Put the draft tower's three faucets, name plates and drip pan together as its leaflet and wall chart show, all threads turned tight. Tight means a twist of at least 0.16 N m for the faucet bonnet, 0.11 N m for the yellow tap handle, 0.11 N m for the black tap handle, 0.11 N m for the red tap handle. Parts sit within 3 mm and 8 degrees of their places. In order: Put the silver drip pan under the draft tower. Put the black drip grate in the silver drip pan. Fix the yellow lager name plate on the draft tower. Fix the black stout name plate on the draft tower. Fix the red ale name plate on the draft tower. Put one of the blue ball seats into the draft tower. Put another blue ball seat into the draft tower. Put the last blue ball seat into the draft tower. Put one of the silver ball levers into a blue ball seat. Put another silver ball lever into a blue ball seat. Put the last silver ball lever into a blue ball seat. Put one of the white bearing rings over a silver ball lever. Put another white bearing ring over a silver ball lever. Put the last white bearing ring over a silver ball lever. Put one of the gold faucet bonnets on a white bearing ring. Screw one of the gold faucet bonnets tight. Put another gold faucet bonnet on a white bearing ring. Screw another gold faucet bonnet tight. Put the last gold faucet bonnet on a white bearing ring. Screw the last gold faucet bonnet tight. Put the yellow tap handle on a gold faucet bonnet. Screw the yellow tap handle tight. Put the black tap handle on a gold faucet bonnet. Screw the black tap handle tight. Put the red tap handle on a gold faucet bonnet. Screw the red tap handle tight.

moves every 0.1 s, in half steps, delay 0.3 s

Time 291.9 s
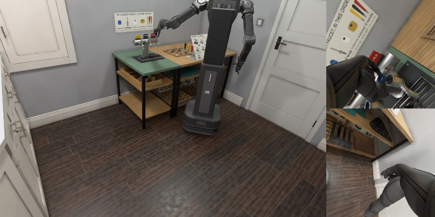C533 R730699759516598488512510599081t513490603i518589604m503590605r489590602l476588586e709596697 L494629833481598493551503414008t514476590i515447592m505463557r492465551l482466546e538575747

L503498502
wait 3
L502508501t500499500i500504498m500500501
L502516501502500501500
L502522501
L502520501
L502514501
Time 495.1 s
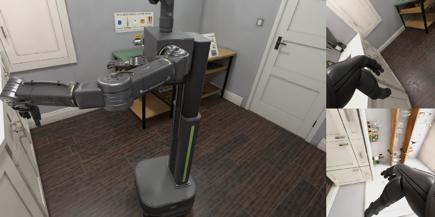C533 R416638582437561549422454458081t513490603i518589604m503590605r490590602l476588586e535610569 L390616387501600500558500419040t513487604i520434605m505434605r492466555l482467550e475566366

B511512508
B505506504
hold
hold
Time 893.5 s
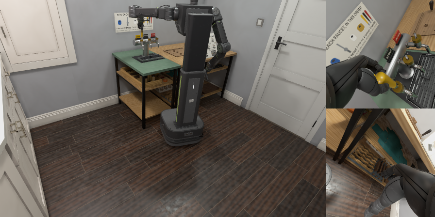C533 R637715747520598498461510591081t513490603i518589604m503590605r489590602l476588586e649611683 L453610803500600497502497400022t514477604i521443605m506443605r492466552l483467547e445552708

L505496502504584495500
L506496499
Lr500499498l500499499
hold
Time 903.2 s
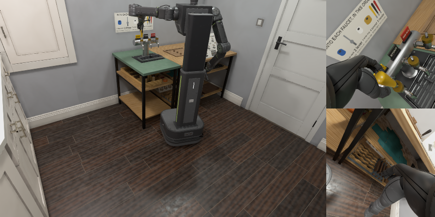C533 R637715747520598498461510591081t513490603i518589604m503590605r489590602l476588586e649611683 L452610803501600498538497407037t513486605i520436606m505436605r492466555l482468550e445549709

hold
hold
hold
hold
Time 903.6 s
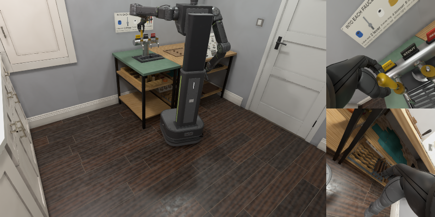C533 R637715748520598498461510591081t513490603i518589604m503590605r489590602l476588586e649611683 L452609804500600500568500427037t513486605i520436606m505436605r492466555l482468550e447549715

hold
L504500498
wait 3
L504498500t500495500i500506500m500504500
Lm500505500
L504498500t500495500i500507500
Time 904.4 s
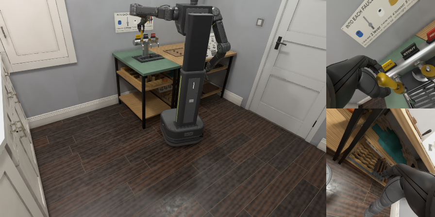C533 R637715748520598498461510591081t513490603i518589604m503590605r489590602l476588586e649611683 L452610803500600500568500427037t513486605i520436606m505436605r492466555l482468550e447549715

Lt500495500i499507500m500505500
Lt500495499i499507499m500505500
L502498499500508500500t500500499i500502499m500505500
L501498497499548498500t500495499i500504499m500501500
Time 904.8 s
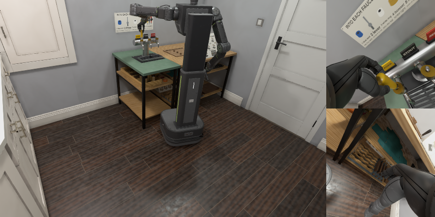C533 R637715748520598498461510591081t513490603i518589604m503590605r489590602l476588586e649611683 L453610804500600500568500427025t513481605i520443606m505442605r492466555l482468550e447549715

L503500496499590498500t501485497i499508498m500503498r500500498l500499498
L501500493499618498500t502477494i498511497m500507497l501500498e485496454
L499498494502626499500t502476492i498513496m500510496r500500497l501500498
L496498497503624501500l501500498
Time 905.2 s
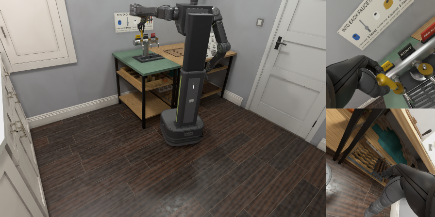C533 R637715748520598498461510591081t513490603i518589604m503590605r489590602l476588586e649611683 L453610804500600499557499418024t513481605i520445606m505444605r492466555l482467550e447549714

L496498500504622500500r500500498
L498498501504626498500i497514496r500500498l500500498
L500498500503634496500r500500498l500500498
L504496500504620495500
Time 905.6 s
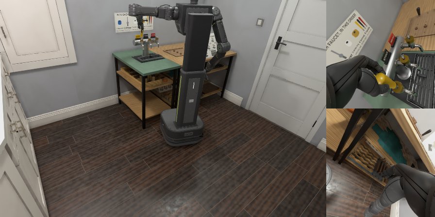C533 R637715747520598498461510591081t513490603i518589604m503590605r489590602l476588586e649611683 L453610803500600498489498401021t513478604i521445606m505444605r492466552l483467547e445549709

L507496501504578495500r500500498l500500498
L506498499503538496500
hold
L503498496t501478493i498514495r500499498l500499499
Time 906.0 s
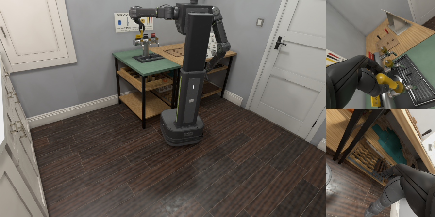C533 R637715748520598498461510591081t513490603i518589604m503590605r489590602l476588586e649611683 L452610803499600499427499432021t513478604i520445606m505444605r492466550l482467545e448554717

hold
Lt501482495i498511497m500509497
Lt500493499i499504499m500503499r500500501
Lt501500500i500499500m500499500l500501501
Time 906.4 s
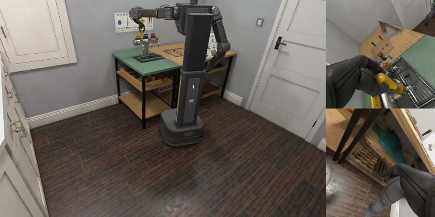C533 R637715747520598498461510591081t513490603i518589604m503590605r489590602l476588586e649611683 L453610803501600500420500439021t513478604i520445606m505444605r492466548l482466544e449555721

Lt500501500i500498500m500499500r500501501
Lt500501500i500498500m500498500
Lt500502500i500498500m500498500
Lt500504500i500495500m500495500r500500501
Lt500506500i500492500m500493500r500500503l500500502
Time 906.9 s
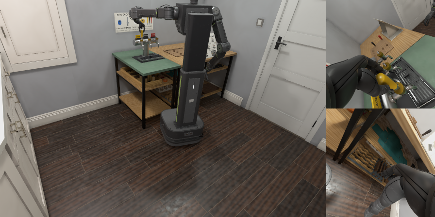C533 R637715747520598498461510591081t513490603i518589604m503590605r489590602l476588586e649611683 L453610803501600500420500439025t513481605i520443606m505442606r492466549l482467544e449555721

Lt500504500m500496500l500500503
Li500497499r500501503l501501503
Lr500500502l501501502
Ll500500501
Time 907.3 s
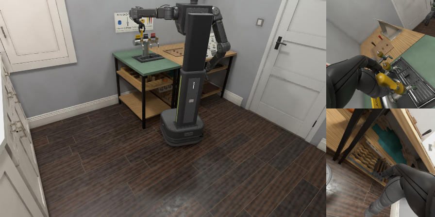C533 R637715748520598498461510591081t513490603i518589604m503590605r489590602l476588586e649611683 L453610803501600500420500439037t513486605i520436606m505436606r492466551l482467546e449555721

L502498499500494500500t500499500r499500502l500500501
L502498499499458503500l500500501e485484467
L499498498499414503500l500500501
L500498496499384503500r500499501
L502496495502374499500l500499501
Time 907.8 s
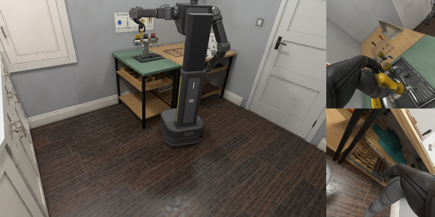C533 R637715748520598498461510591081t513490603i518589604m503590605r490590602l476588586e649611683 L452610804500600499425500434037t513486605i520435605m505436606r492467554l482468548e449555719

L505496497504376498500
L507496501504378500500
L506496503504376500500e503480510
L504494503504368503500
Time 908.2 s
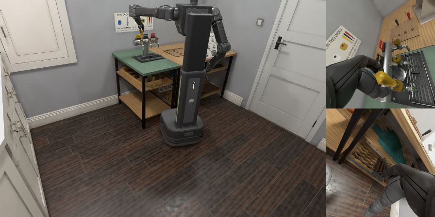C533 R637715747520598498461510591081t513490603i518589604m503590605r489590602l476588586e649611683 L452610803499600497475497403037t513485605i520435605m505436606r492466555l482467549e446551711

L501494502504378503500
L499494503505418504500
hold
L500498500501486502500
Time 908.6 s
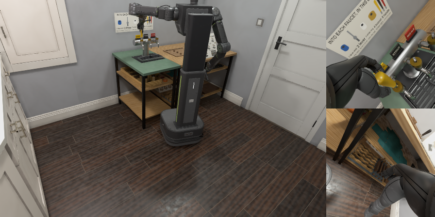C533 R637715747520598498461510591081t513490603i518589604m503590605r489590602l476588586e649611683 L453610803502600498546498411037t513485605i520435605m505436606r492466555l482467550e446548710

L501498497
hold
Lt500498500i500502500m500502500
Lt500495500i500505500m500506500
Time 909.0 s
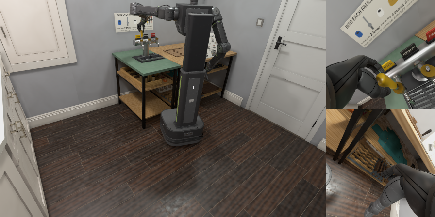C533 R637715748520598498461510591081t513490603i518589604m503590605r489590602l476588586e649611683 L452610803501600500568500427037t513485605i520435605m505436606r492466555l482467550e447548715

L504498500t500495500
Lt500495500i500505500m500506500
Lt500495500i500505500m500506500
Lt500495500i500505500m500506500
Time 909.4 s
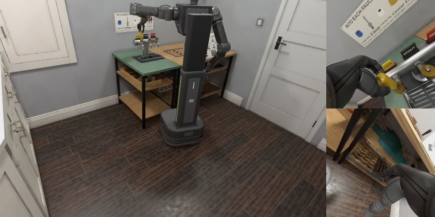C533 R637715748520598498461510591081t513490603i518589604m503590605r489590602l476588586e649611683 L452610803501600500568500427031t513482605i520439605m505440606r492466555l482467550e447548715

L502498499500504500500t500500499i500505500m500500499
L503498496500538500500t500495499i499501500m500503499
L503500496498582501500t501485496i499504498m500507497r500500499l500500499
Re501500502 L502500495500614500500t501478493i498507497m500511496r500500497l501500498e487498455
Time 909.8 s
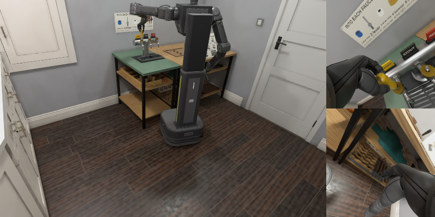C533 R637715748520598498461510591081t513490603i518589604m503590605r489590602l476588586e649611683 L452610804500600500568500427024t513480605i521444605m505444606r492466555l482467550e447548715

L499498494500624500500t501476492i498511497m499512495
L498498496502624499500l501500498
L497498499504624498500r500500498l500500498
L498498501504626498500r500500498
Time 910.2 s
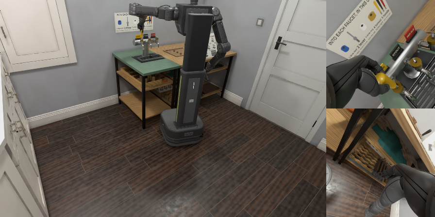C533 R637715747520598498461510591081t513490603i518589604m503590605r489590602l476588586e649611683 L453610803500600498529498404022t514478604i520444605m505444605r492466553l482467548e446548711

L501498502504632495500
L505496502504624495500t499478493r500500498l500499498
L507496501504588495500
Lt494478492m501510496r500500498
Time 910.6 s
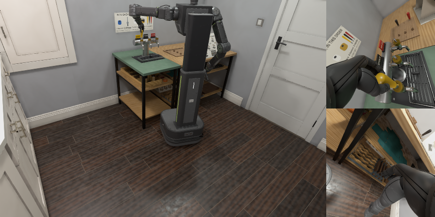C533 R637715747520598498461510591081t513490603i518589604m503590605r489590602l476588586e649611683 L452610803499600498458497409021t515478604i519444605m504445605r492466551l482467546e446550711

Lt492478492r500499498l500499498
hold
hold
Lt490478492i500512496r500499499
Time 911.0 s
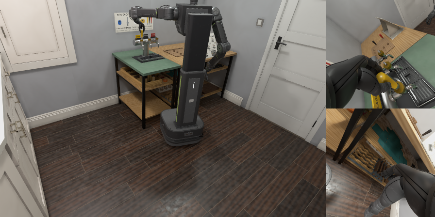C533 R637715748520598498461510591081t513490603i518589604m503590605r489590602l476588586e649611683 L452610803500600500421500438020t519478604i519443606m504446605r492466549l482466544e449554720

hold
hold
hold
Lt491479492i498510497
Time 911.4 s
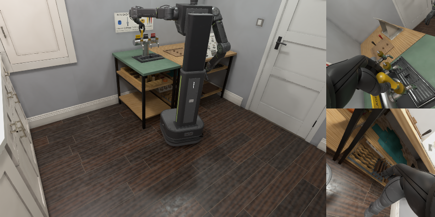C533 R637715747520598498461510591081t513490603i518589604m503590605r489590602l476588586e649611683 L453610803500600500421500439020t517478604i520444605m504445605r492465547l482465543e449554721

L502496499
Lm501513495
hold
hold
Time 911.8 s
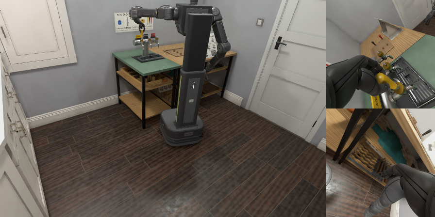C533 R637715747520598498461510591081t513490603i518589604m503590605r489590602l476588586e649611683 L453610803500600500421500439020t514477604i521445605m504443606r492464547l482465543e449554721

hold
Lt496481494i499507498m500512495
Lt497491498i499503499m500506498
Lt500501500i500499500m500499500
hold
